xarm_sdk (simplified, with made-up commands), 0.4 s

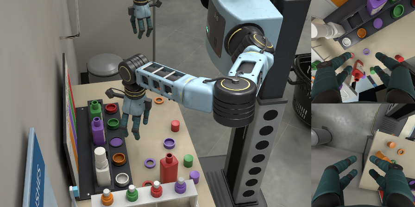R 336 -293 1000, 0 0 -100, -32 95 0, 28, tips 19 -22 131, 19 22 131, -19 22 131, -19 -22 131. L 411 250 986, 2 0 -100, -44 -90 -1, 54, tips 19 35 131, 19 -35 131, -19 -34 131, -19 35 131. Base. Camera 460 1059 1789, -10 -75 -66, -99 13 0
right.set_servo_cartesian([336.0, -293.4, 999.7, 180.0, 0.1, -161.6])
right.set_gripper_position(210)
right.move_thumb(18.6, -21.8, 131.4)
right.move_index(18.6, 21.9, 131.4)
right.move_middle(-18.6, 22.0, 131.3)
right.move_ring(-18.6, -21.9, 131.1)
left.set_servo_cartesian([411.2, 249.9, 986.1, -179.7, -0.9, -26.4])
left.set_gripper_position(410)
left.move_thumb(18.5, 35.1, 131.1)
left.move_index(18.6, -35.0, 131.0)
left.move_middle(-18.6, -34.4, 131.4)
left.move_ring(-18.6, 34.6, 131.3)
base.move(0.0, 0.0, 0.0)

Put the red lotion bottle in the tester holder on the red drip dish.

right.set_servo_cartesian([335.9, -293.0, 1000.1, 180.0, 0.1, -161.6])
right.move_index(18.6, 21.5, 131.6)
right.move_middle(-18.6, 22.4, 131.3)
right.move_ring(-18.6, -22.5, 131.5)
left.set_servo_cartesian([323.9, 321.2, 969.4, -180.0, -0.2, 15.8])
left.set_gripper_position(412)
left.move_thumb(18.2, 34.6, 131.2)
left.move_index(18.6, -34.2, 131.3)
left.move_middle(-18.6, -34.7, 131.4)
left.move_ring(-18.6, 34.8, 131.5)
base.move(0.1, -0.1, 0.0)
